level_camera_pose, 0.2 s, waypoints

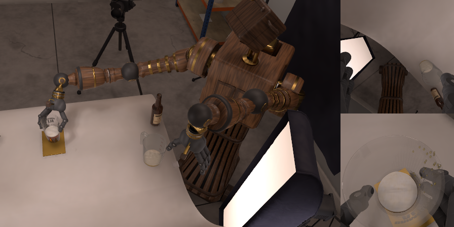R -411 1338 1020, -13 70 -70, -98 1 19, 69, tips 0 -45 145, 23 41 147, 0 42 146, -23 37 147. L 191 992 668, 0 100 0, -87 0 49, 126, tips 0 76 145, 23 -74 147, 0 -74 147, -23 -74 147. Camera 1468, 10 75 66, 99 -13 0
R397834505487570430402501519069t500500500i500500500m500500500r500500500 L548748417500600500413500549126t500500500i500500500m500500500r500500500

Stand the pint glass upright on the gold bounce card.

R396840507485571431402500522055t500526495i500484498m500485498r500484497
